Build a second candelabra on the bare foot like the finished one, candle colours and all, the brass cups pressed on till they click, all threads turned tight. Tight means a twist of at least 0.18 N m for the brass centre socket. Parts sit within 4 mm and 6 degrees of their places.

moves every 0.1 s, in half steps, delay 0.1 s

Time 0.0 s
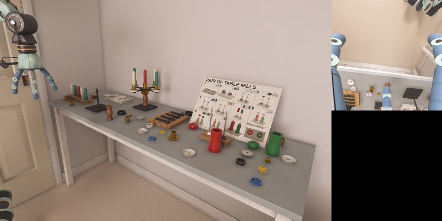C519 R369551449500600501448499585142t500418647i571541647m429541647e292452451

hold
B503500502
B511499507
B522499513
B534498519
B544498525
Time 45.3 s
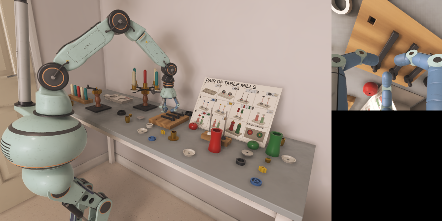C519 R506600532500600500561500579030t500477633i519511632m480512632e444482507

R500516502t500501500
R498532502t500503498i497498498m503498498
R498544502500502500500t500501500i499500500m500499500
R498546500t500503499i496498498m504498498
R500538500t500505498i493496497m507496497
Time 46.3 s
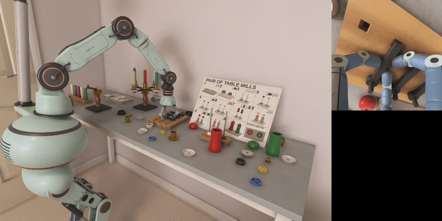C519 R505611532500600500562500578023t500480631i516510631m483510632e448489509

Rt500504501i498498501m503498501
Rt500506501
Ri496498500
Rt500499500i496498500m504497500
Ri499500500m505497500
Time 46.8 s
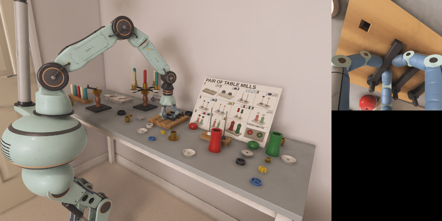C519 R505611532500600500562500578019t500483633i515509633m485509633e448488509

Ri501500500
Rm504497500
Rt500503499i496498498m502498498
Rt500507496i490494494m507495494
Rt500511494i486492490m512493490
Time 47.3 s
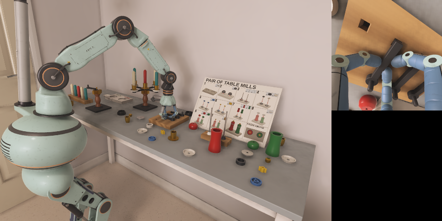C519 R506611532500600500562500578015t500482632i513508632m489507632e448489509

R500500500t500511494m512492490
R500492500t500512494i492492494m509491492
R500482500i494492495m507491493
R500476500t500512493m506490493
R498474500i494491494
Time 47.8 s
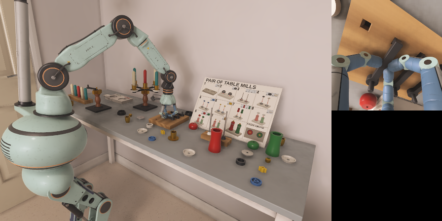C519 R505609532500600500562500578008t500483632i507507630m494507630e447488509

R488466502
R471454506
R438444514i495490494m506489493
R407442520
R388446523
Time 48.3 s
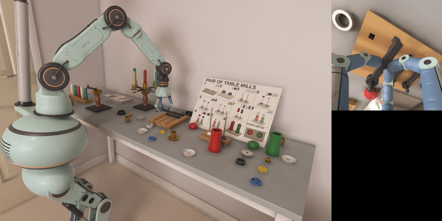C519 R496598534500600500562499578008t500483632i507507630m494507630e439478508

R379450526
R375452530t500512492m505488493
R374456534
R376460538
R376460540500498502500i496490495m504488493
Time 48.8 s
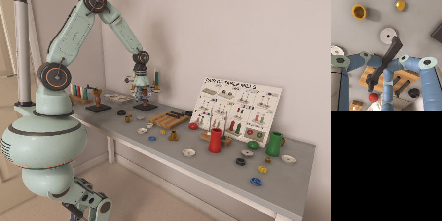C519 R463585542501600500562499578008t500483632i507507630m494506631e417461506

R375464544
R376470550t500512493i492493492m509492491
R377476558
R380480565
R382484571
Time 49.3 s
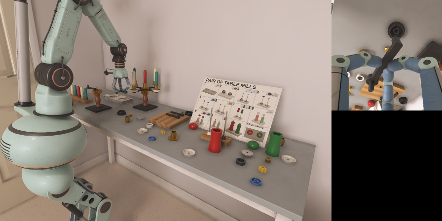C519 R430577555501600500562500579008t500483632i507507630m494507631e399454502

R383490575
R393496575
R402500568
R424504552
R451508536
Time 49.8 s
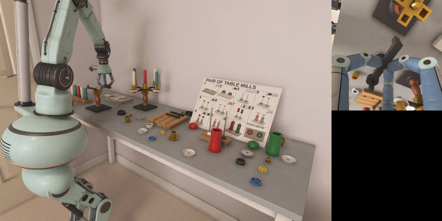C519 R402575573501600499562500579008t500483632i507507630m494507631e392455509

R478506517502500502500
R493500507
hold
R500500500
hold
R500500500501500496500
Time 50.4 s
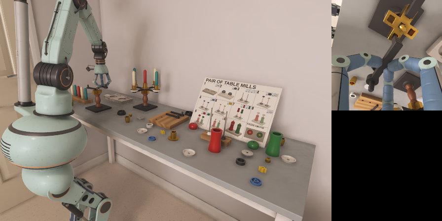C519 R398576577500600500562500579008t500483632i507507630m494507631e391456512

R500502500499500494500
R498504500499500494500
R498506502499500494500
R498510500499500494500
R500512500
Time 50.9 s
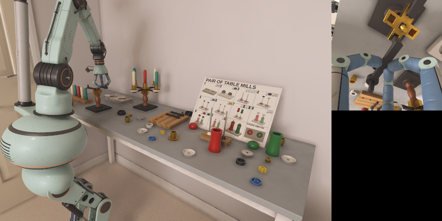C519 R398577577505600499561498579008t500483632i507507630m494507631e390456513

R500512498
R500512498
R500512500498500498500
R500514502497500496500
R498514502497500496500
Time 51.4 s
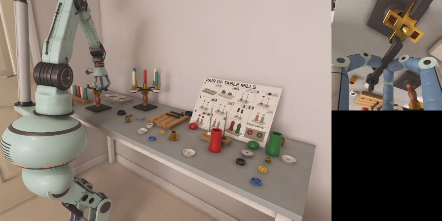C519 R398580577507600499561497579008t500483632i507507630m494507631e390458516

R498512502497500496500
hold
R500502500
hold
hold
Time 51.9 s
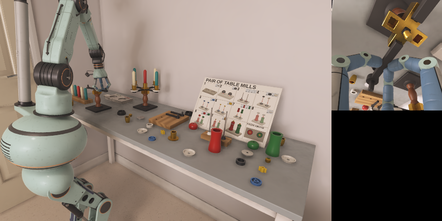C519 R398583577510599496561497579008t500483632i507507630m494507631e390459518

hold
Rt500506496i495495495m505495495
Rt500501500i499499500m501499500
Rt500498500i502501500m498501500
Rt500496500i504502500m496502500
Rt500491500i509505500m489505500
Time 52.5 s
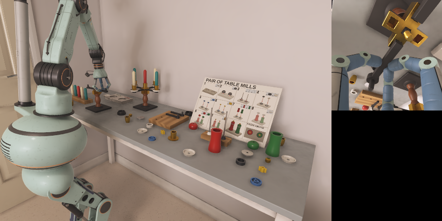C519 R398583577510599496561497579010t500482633i507507631m494507631e390459518

Rt500493500i510504502m489504501
Rt500498500i508503502m491503501
Ri505501501m495501501
Rt500502500i503500501
hold
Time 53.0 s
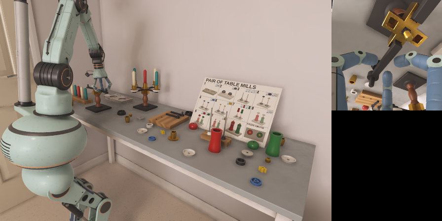C519 R398583577510599496561497579029t500476633i518512632m482512632e390459518

Rt500501500
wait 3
R500492500
R500476500
R502456498
R511440493
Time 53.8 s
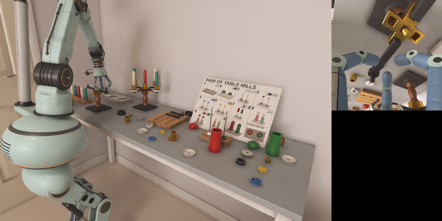C519 R398579577510599496561497579029t500477633i519511632m481512632e390458517

R533436482
R561442464
R587456449
R607472440500500502500
R613488436
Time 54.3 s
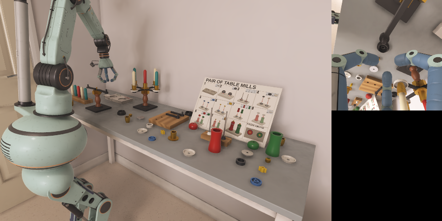C519 R413565568509600497561497579029t500477633i519511632m481512632e391452503

R615500437500500502500
R619510439500500502500
R622518448500500502500
R623530458500500502500
R622542466
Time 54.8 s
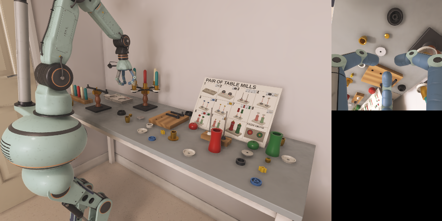C519 R444567552505600498561498579030t500477633i519511632m481512632e397452498

R620552476500500500500
R620558480500500502500
R621562482502500502500
R621562484
R619562486500500500500
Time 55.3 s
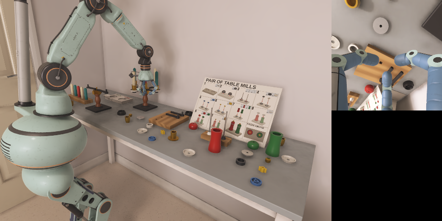C519 R476580546502600499561500579030t500477633i519511632m481512632e417462507

R617562487500500502500
R616564489502500502500
R609560488
R592550490
R565538495
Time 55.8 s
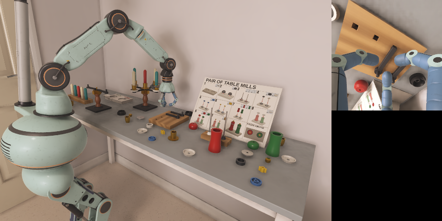C519 R506596542499600500561501579030t500477633i519511632m481512632e441482511

R539524497
R516512500
hold
hold
hold
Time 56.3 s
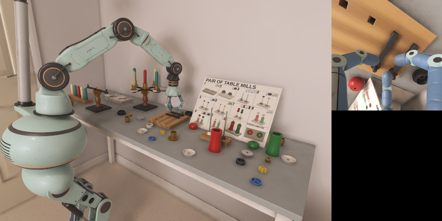C519 R513600542500600500561500579030t500477633i519511632m481512632e448490511

R500500500
R500502500
R500514500t500503499i497498499m502498499
R498530500500502502500t500501500i499499500m501499500
R498542502t500503498i497498498m503498498
R500546502t500500501i501500501m500500501
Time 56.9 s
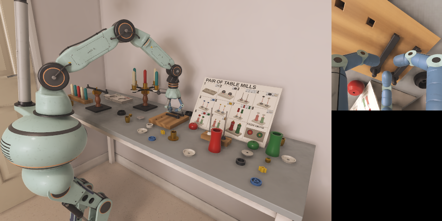C519 R513604542500600500562501578026t500479632i518510632m482511632e448492512

R500538500t500500501
R500524500t500499501i501501501
R500514500
R500504500
hold
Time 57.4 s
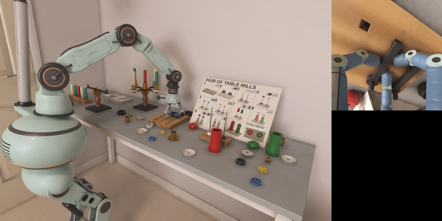C519 R513611542500600500562500578026t500479632i518510632m482511632e451496513

Rm499500500
Rt500505500i496498500m504498500
hold
hold
Rt500498500i496498500m504498500
Ri501500500m504497500
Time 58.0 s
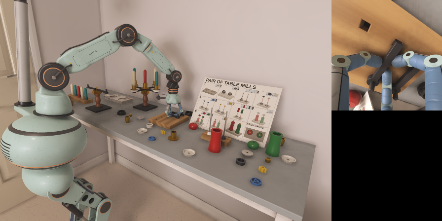C519 R513611542500600500562500578019t500483632i515509632m485509632e451496513

hold
Ri502501501m504497501
Rt500501500i499500500m501499500
Rt500506497i493496496m506496495
Rt500510495i487493492m510494491
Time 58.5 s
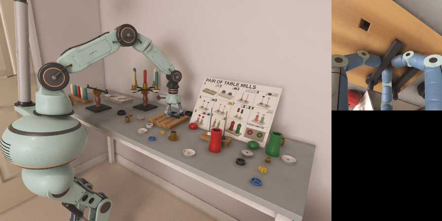C519 R513611542500600500562500578017t500481632i515508632m489507632e451496513

Rt500511494i487492491m512492490
R500492500t500511494m510491492
R500484500t500512494i494492495
R500478500m507490493
R498474500
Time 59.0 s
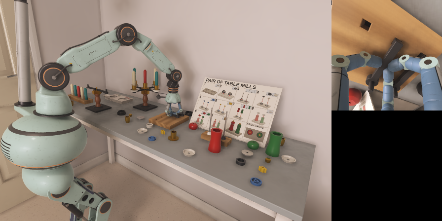C519 R513609542500600500562500578008t500483632i507507629m494507630e450496513

R490464501
R475454503
R444444509500492500500
R412438512500484500500t500512492i495491494m506489492
R393438516500472500500
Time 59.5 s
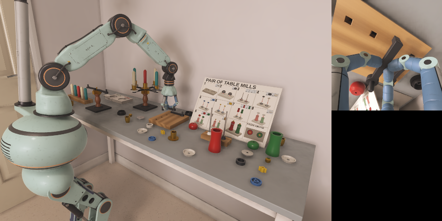C519 R505598543500600500559500581008t500483632i507507630m494507630e444486512

R383440517500460502500
R377444518500452502500
R377446518500452502500m505488493
R376446520500452502500
R378444522498450502500
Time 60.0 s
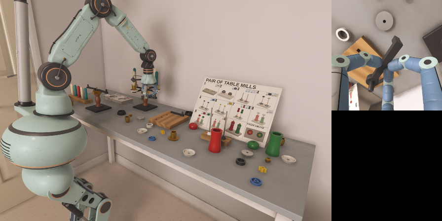C519 R473583548500600500524500597008t500483632i507507630m494507630e422465509

R378444524498450502500
R379444526500452502500t500511493i492493492m509492491
R381446533500452502500
R382448541500452502500
R383460557500450502500
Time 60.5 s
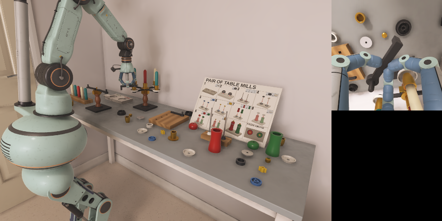C519 R440568555501600500479500598008t500483632i507507630m495507630e401454501

R388474570500450502500
R394490585500450502500
R399502593500452502500
R408514601500452502500
R412524603502454502500
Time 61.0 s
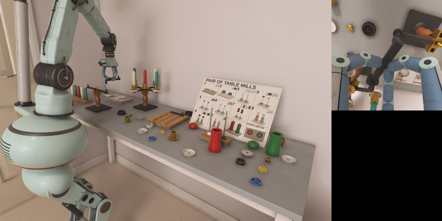C519 R412564575501600499439501579008t500483632i507507630m495507630e393453504

R418534598502464502500
R428538587502476502500
R449540562502486502500
R471538536
R488524517
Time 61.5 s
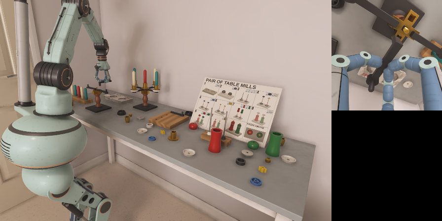C519 R394573597500600499421501562008t500483632i507507630m495507630e390462524

R497510504
R500502500
hold
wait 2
R500502502502500500500
R502508502502500502500
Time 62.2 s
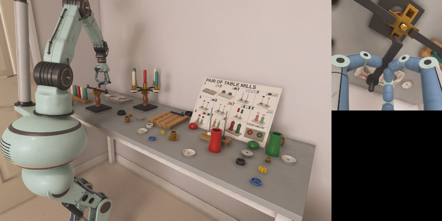C519 R393576598500600500421500562008t500483632i507507630m495507630e390464527

R502512500502500502500
R500512500502500502500
R500512500
R500512500
R500512500
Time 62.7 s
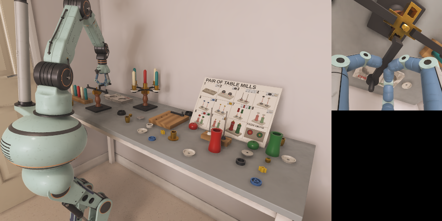C519 R394579598498600501421498562008t500483632i507507630m495507630e391465528

R498512500502500498500
R498512500504500497500
R496512497507500495500
R498512498
R498508498502500498500
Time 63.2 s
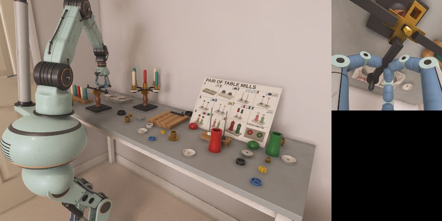C519 R393582598500600504421498562008t500483632i507507630m495507630e390465528

hold
hold
hold
Rt500506497i495496496m505495496
Rt500501500i499500500m501499500
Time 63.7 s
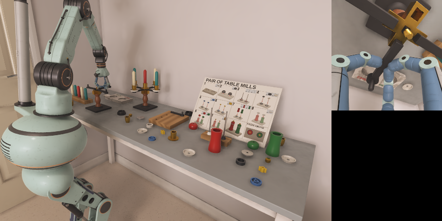C519 R393583598501600505421498562008t500483632i507507630m495507630e390465528

Rt500498500i502501500m498501500
R502500500t500496500i504502500m496502500
Rt500492500i509504500m490505500
R500500500t500494500i509504502m489504501
Rt500498500i508503502m491503502
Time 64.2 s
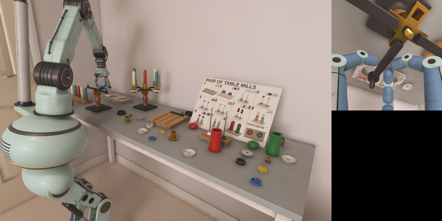C519 R393583598501600505421498562021t500477633i513510630m488510631e390465528

Rt500501500i505501502m494501502
hold
Rt500501500i502500501
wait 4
R500492500
R500474500
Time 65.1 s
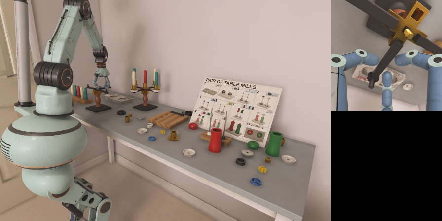C519 R393583598501600505421498562030t500477633i520512633m481512633e390465528

R503454496
R512438487
R528436469500506500500
R554442443500514500500
R575456419498526500500
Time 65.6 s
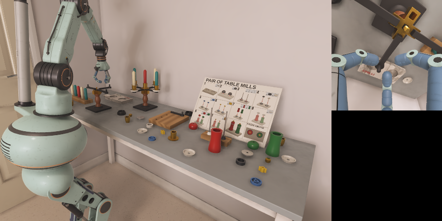C519 R396571595501600506422497563030t500477633i520512633m481512633e390460520

R587474405498536500500
R594492402498544500500
R596502400498546500500
R600508402496546499500
R605514409496548501500
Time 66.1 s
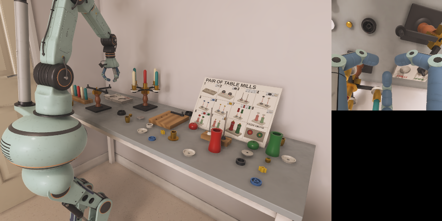C519 R419565570502600505447497585030t500477633i520512633m481512633e394452501

R611522422498548502500
R618528433498546500500
R624536450496546499500
R627544471496546499500
R631550485498546500500
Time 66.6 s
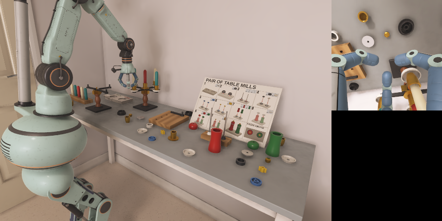C519 R449571550502600502487498599030t500477633i520512633m481512633e402454500

R634552496498548500500
R631552501498548500500
R632554506500546498500
R630554507500546498500
R630554509500546500500
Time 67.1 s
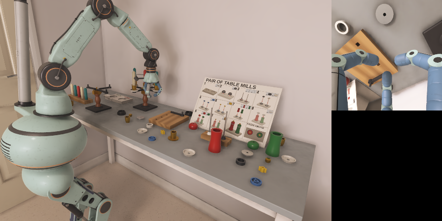C519 R483584549500600500530500595030t500477633i520512633m481512633e426469510

R626554511500542500500
R622552510500534498500
R602546510500524498500
R572538508500512498500
R544526506
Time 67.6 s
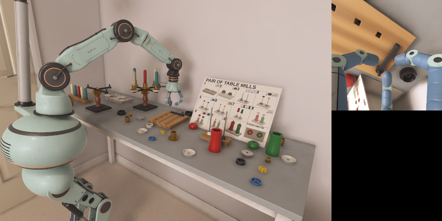C519 R515596551499600499560501580030t500477633i520512633m481512633e448494515

hold
hold
R500502500
hold
R500508500t500502499i498499499m502498499
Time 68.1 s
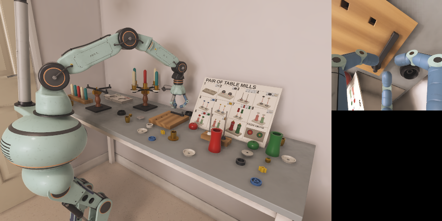C519 R521599552500600500561500579030t500477633i520512633m481512633e452500516

R500522500502502500500t500504498i495497497m505497497
R500536502t500501499i498499499m502499499
R500546500t500500501i501500501m499500501
R500544500i502501502
R498534500
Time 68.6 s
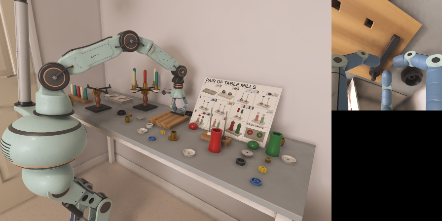C519 R521606552500600500562500578025t500479632i517510631m483510631e453504516

R500518502
R500508500
hold
R500504500
Rm499501500
Rt500505500i496498500m504498500
hold
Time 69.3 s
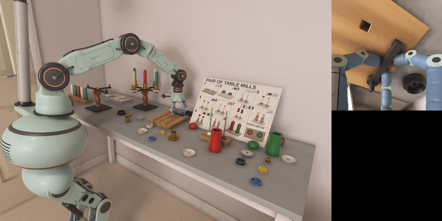C519 R521611552500600501562500578026t500479632i518510632m482510632e454506517

hold
Rt500498500i496498500m504498500
Rt500500499i498499499m502499499
Rt500505497i493496495m507496495
Rt500510495i489493492m511493492
Rt500510494i488493491m512493491
